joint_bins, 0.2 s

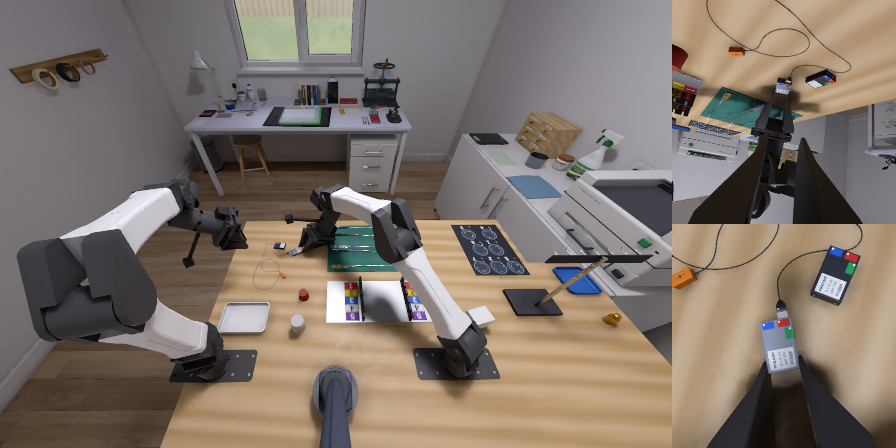R joints 37 60 48 64 62 103, 417 117 884, -20 44 -87, 90 43 1, 24. L joints -13 -7 115 61 44 -74, 346 271 999, 30 -67 -68, 91 42 -1, 26. Camera -79 -1 1517, 70 -1 -72, -1 -100 0

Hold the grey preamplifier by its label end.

128 128 129 127 127 128 48 128 128 128 128 128 128 87
